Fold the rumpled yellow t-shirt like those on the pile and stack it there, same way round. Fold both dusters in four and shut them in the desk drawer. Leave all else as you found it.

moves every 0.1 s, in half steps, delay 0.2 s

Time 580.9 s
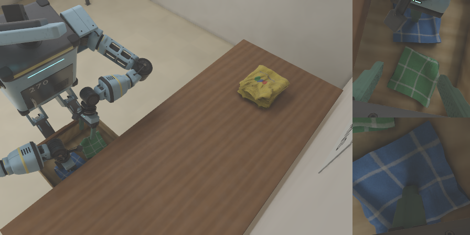C553 R378814398503600503568500427000e312739359 L401775428480592467425507566080e467731500

R500500500
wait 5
R495500503
R490500508500502500500
R487502513
R483502519
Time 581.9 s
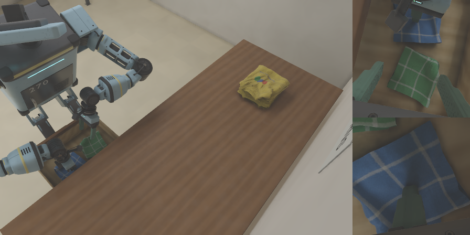C553 R377814399503600503568500426000e312740359 L401775428480592467425507566080e467731500

R481500520
R481500518500500502500
R485502513
R489500510
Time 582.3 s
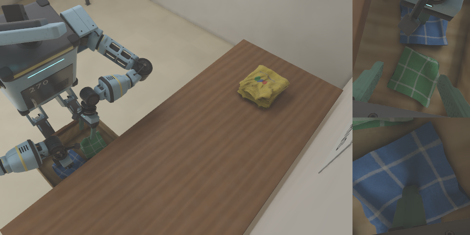C553 R373814403502600502568500427000e310741360 L401775428480592467425507566080e467731500

R493486504
R494470499500502500510
R487462487503506503509
R475462475506510508515
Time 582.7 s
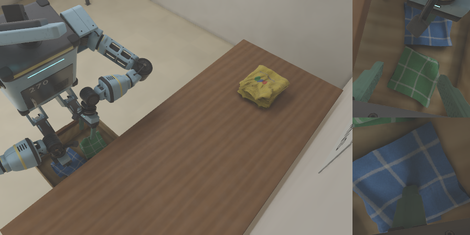C553 R371810404502600503567501426010e309740359 L401775428480592467425507566080e467731500

R463472464511516513500
R459484457515522516514
R464492462513520513500
R472494473508514510500
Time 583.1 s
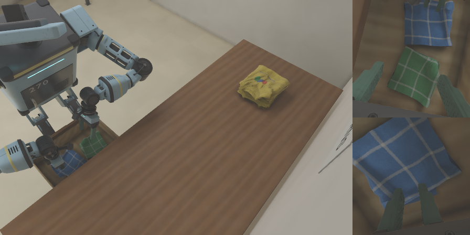C553 R363805396493599511556513418030e301733356 L401775428480592467425507566080e467731500

R484496488
R497500497501502502500
R500500500
hold
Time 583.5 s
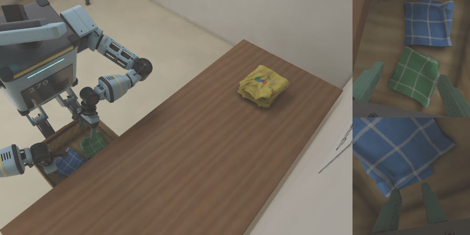C553 R360804393490598515551517416030e297731355 L401775428480592467425507566080e467731500

hold
R500506500
R500510498500502500500
R500512498502502500500
R502512500502502500500
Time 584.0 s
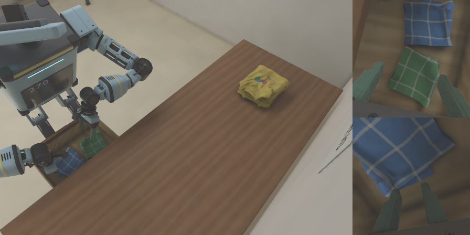C553 R360805393490598515551518416030e297731355 L401775428480592467425507566080e467731500

R502512500502502500500
R502512500
R502510500502502500500
R500510500
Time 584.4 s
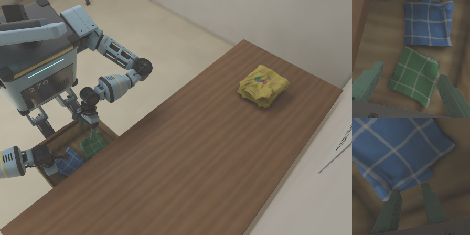C553 R361807393490598516550519415030e298732356 L401775428480592467425507566080e467731500

R500510498500502500500
R500512498
R500512500
R500512500
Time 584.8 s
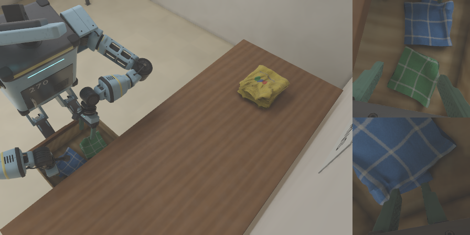C553 R361810393490598517548520415030e298733356 L401775428480592467425507566080e467731500

R500512500
R500512500e504498499
R500510500
R500510498
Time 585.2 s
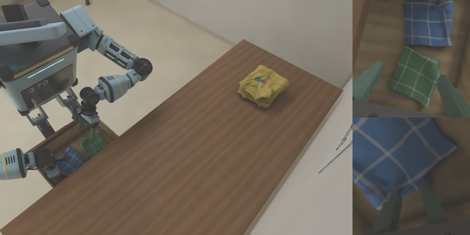C553 R361813393490598517548520415030e299734356 L401775428480592467425507566080e467731500

R500512500
R500500500
hold
hold
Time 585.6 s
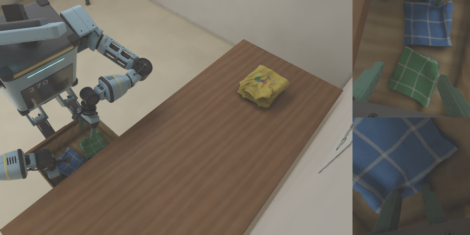C553 R361814393490598517549519415030e299734357 L401775428480592467425507566080e466731500

hold
hold
hold
R500500502500500500507
R497502503498498500500
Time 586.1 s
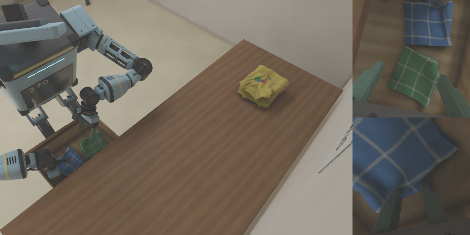C553 R361814393490598517548519415030e299734357 L401775428480592467425507566080e466731500

R495502505497494497511
R492502506495494497500
R494504507495494497508
R494504507495494497500
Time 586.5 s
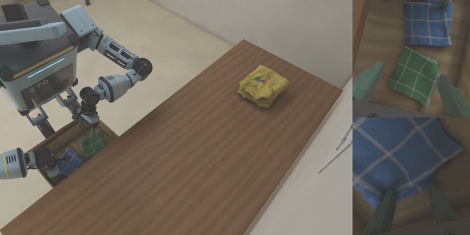C553 R360814394492599514551516416045e298734357 L401775428480592467425507566080e466731500

R492504506495494497508
R492502508497494497500
R492504506496494499508
R492502506498492500500
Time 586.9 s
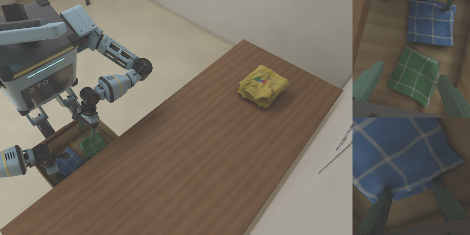C553 R359814395494599510556511418061e297734357 L401775428480592467425507566080e466731500

R492502506498492500508
R492502506499494498500
R495502505499496498500
R495502503
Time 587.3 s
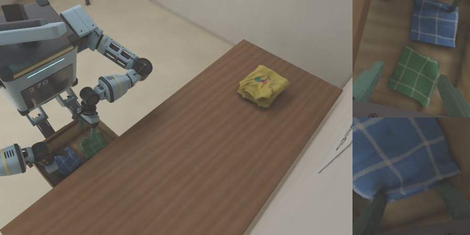C553 R357814397495600507560509421076e296734357 L401775428480592467425507566080e466731500

hold
hold
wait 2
R497502503498498500507
R495502505498496500514
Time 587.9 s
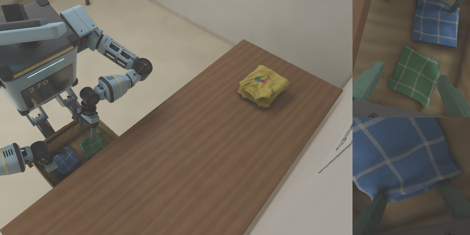C553 R357814397495600507561509421076e296734357 L401775428480592467425507566080e466731500

R495502505498496500500
R495502505498496500507
R494502507
R495502505500498500500
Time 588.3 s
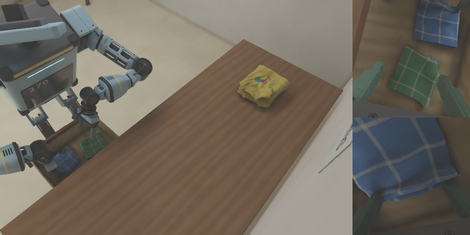C553 R355814398496600505563507423097e295735358 L401775428480592467425507566080e466731500

hold
hold
hold
hold
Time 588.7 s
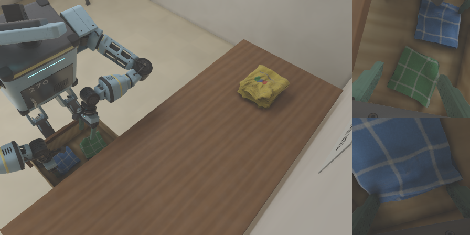C553 R355814399496600505564506423097e295735358 L401775428480592467425507566080e466731500

R500484500
R500464500
R505444495498498501500
R510430492494496501500
R515424489489492503500
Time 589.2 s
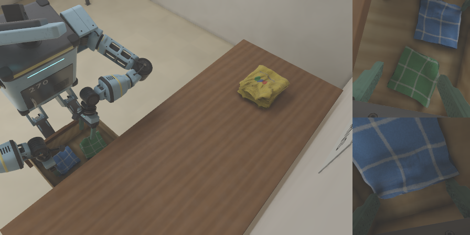C553 R355807398495600504564506423097e295732356 L401775428480592467425507566080e466731500

R518424486484490506500
R520424484484488506500e549480483
R520428484484488506500e549476483
R518442486486490505500
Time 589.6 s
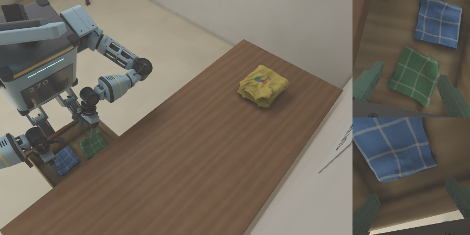C553 R360788395492599492570500429097e302728353 L401775428480592467425507566080e466731500

R513458491491494504500
R505478495
R502494499498498500500
hold
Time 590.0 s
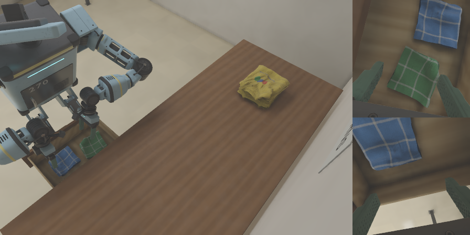C553 R362780393490599486573497432097e308725351 L401775428480592467425507566080e466731500

hold
hold
R500500500 B493500500
B482500500
B469500500
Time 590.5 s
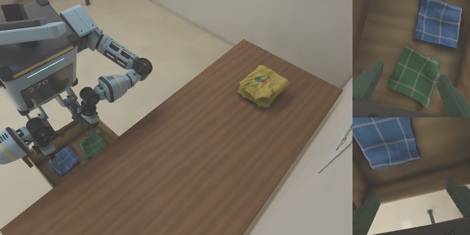C553 R362780393491598485574497432097e307725352 L401775428480592467425507566080e466731501

B458501500
B448501500
B442500500
B438500500
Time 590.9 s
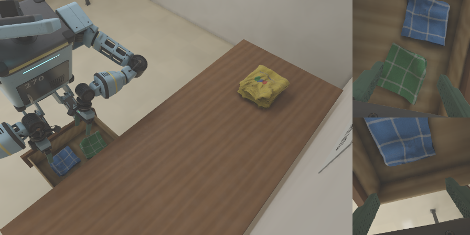C553 R351780403491599486574497432097e295725364 L390775438480592467425507566080e453731512

B437501500
B439501500
B444501500
B451500500
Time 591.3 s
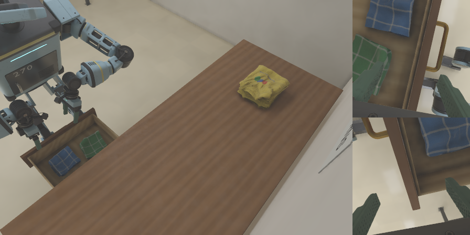C553 R331780422491599485574497432097e275725383 L370775457480592467425507566080e433731531

B460500500
B472500500
B484500500
hold
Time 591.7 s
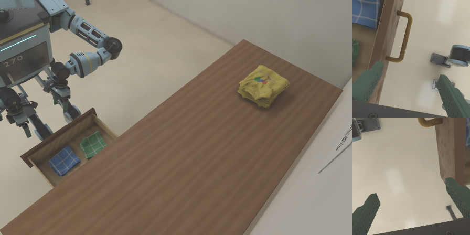C553 R315780437491598485574496432097e262725395 L354775472480592467425507566080e420731544

hold
hold
hold
hold
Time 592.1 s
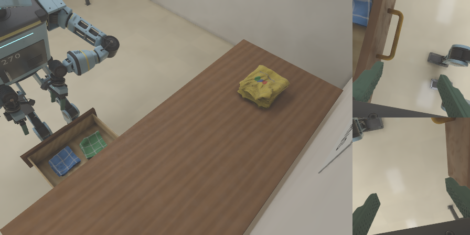C553 R315780438491599485574497432097e261725396 L354775472480592467425507566080e419731545

hold
hold
R513504505500500492489 L512496509500502498500
R526510511502498484468 L524492518501504494500
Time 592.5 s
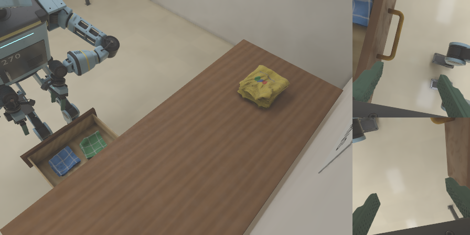C553 R314780438491598485574497432097e261725396 L354775472480592467425507566080e419731545

R541516516502496476500 L538488530502508492500
R555520520503496470467 L549486537502510490500
R561520521504496468500 L554484540505510489500
R559518520502498466477 L552484539505508489500
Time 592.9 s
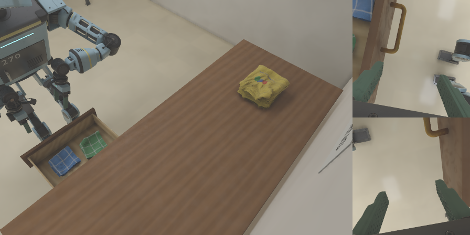C553 R321783440505599486574487434058e261728397 L360773477483594469429510569080e423726551

R553518519500496465500 L551484537502508490500
R546518513496494466493 L549486537502508490507
R539518509491494469500 L547488534502508492500
R532516506487494470495 L545488534501506494505e511466550
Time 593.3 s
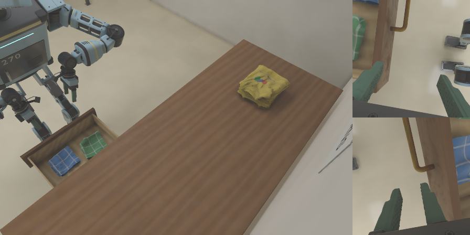C553 R334787445530595488570470435024e260733400 L371770486488595472434513574081e427720562

R527516500483494469500 L544488531501504494500
R525516500482496471495 L542490531502504492505
R525514500482496471500e488520514 L542490531502504492500
R525512500482494471496 L544490531499504494506
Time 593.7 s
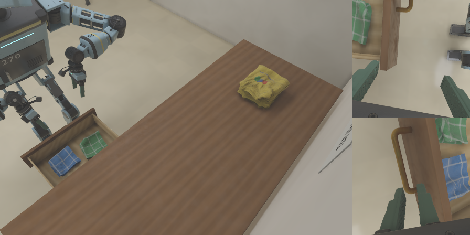C553 R341791446551584480563448443014e257739404 L381767493492596474438516577097e428713573

R524514502482494471500 L544490531499506494500
R524514504483494469500 L542490531501506494505
R524512502483494469500 L542490531501504494500
R522512501484494471491 L542490529501504494500
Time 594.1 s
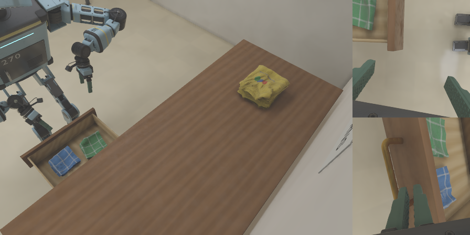C553 R346795446569567473552428454009e254744408 L391765500496597474442519580108e428708584

R518510502487494478500 L534492523501504494500
R512506503490496483500 L523494516
R506502501494498490500 L512496509500502498500
hold
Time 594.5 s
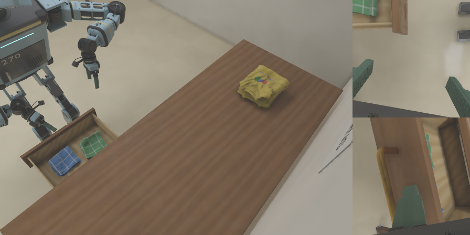C553 R351797446581550469539415464000e253748412 L399763506499597475446520581108e426705592

hold
R500500498
hold
hold
R500500498
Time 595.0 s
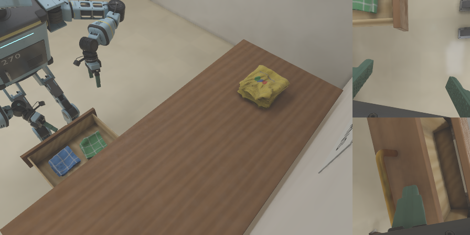C553 R351797447583547469536413466000e253748412 L400762507499597475446520582108e426705593

hold
R502500499
hold
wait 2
R500500498
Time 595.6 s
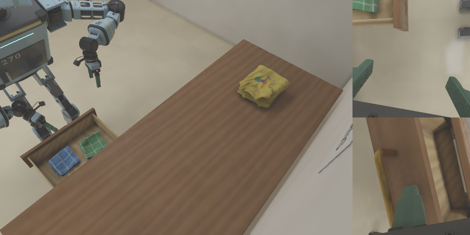C553 R351797446583547469536413466000e253748412 L400762507499597475446520582108e426705593

R503500495
R508500492
R510500492
R508500494e510494494
R508500494
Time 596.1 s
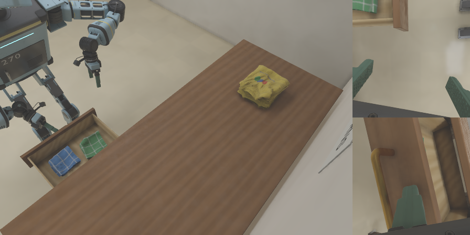C553 R353797445583547469536413466000e253748412 L400762507499597475446520582108e426705593

R508500492
R508500492
R500500500
hold
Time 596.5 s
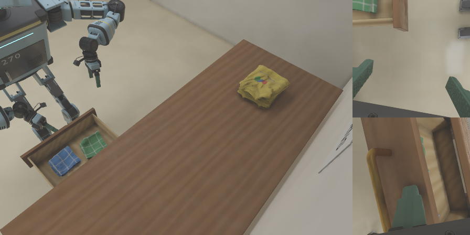C553 R354797444583547470537414466000e255747411 L399762507499597475446520582108e426705593

hold
hold
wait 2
R503500495
R508500492
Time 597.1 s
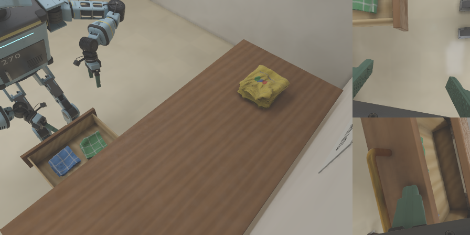C553 R354797444583547469536413466000e254747411 L400762507499597475446520582108e426705593

R516500483
R527500474
R538500462
R546500456
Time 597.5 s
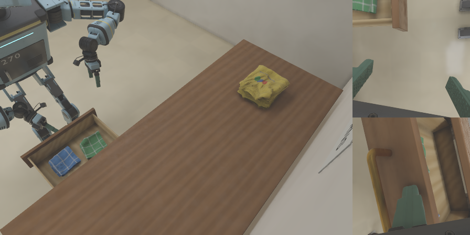C553 R355797443583548470537414465000e255747410 L399762507499597475446521582108e426705593

R551500451e530486487
R556498446e534486486
R559498442e534488488
R562498441e535488490
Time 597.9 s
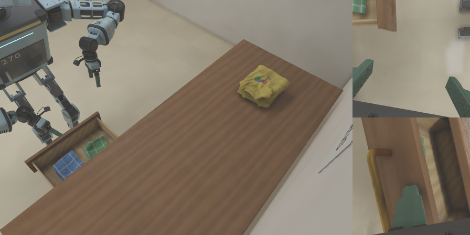C553 R365797434583548470537414465000e260744408 L399762507499597475446520582108e426705593

R560498440e537488492
R560498440e537488492
R560498440e538490495
R560498440e538490497
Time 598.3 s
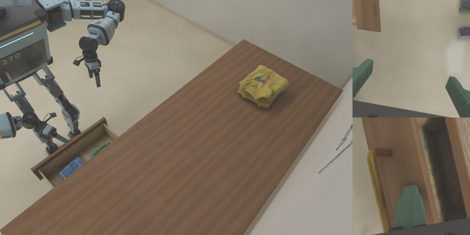C553 R375797425583548470537414465000e267742406 L399762507499597475446521582108e426705593

R560498440e540490497
R560498440e542490498
R557498442e541490502
R553498445e538490503
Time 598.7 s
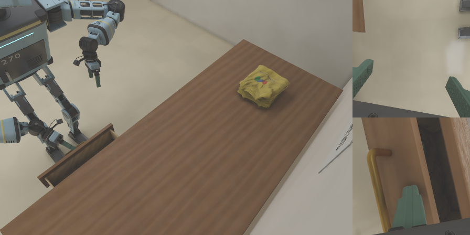C553 R386797414583548470537414465000e275740405 L399762507499597475446520582108e426705593

R547498450
R542498455
R537498460
R534498463
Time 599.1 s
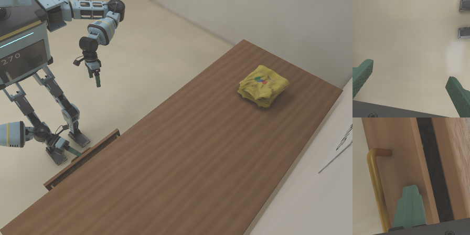C553 R394797406583548470537414465000e281738406 L399762507499597475446520582108e426705593

R528498468
R521498472
R515498479
R510498484
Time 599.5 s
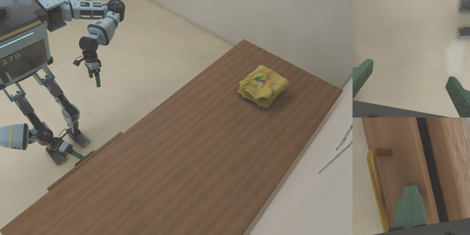C553 R399797402583548470537414465000e285737407 L399762507499597475446521582108e426705593

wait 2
R510498484
R513498482
R515498479
R516498477
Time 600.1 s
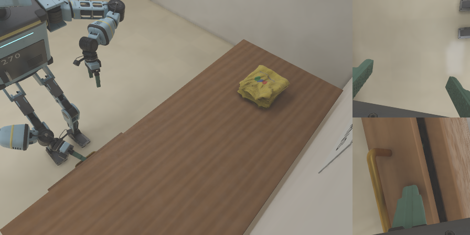C553 R400797402583547470537414465000e286737407 L399762507499597475446521582108e426705593

R516498477
R515498479
R515498479
R516498477
